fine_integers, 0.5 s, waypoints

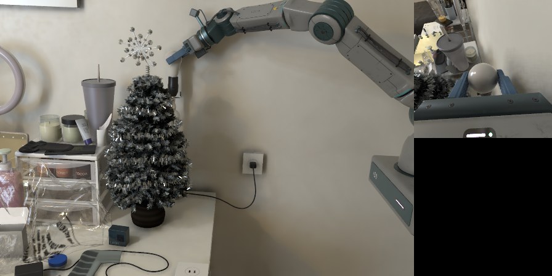R 815 -292 497, 80 -14 -58, -17 -99 0, 55. Camera 622 1154 668, 5 -96 -29, -100 -6 4
81451,-29217,49718,27161,-2328,14029,5523

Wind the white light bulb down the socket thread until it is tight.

81431,-29282,49396,24874,-7171,12869,5064
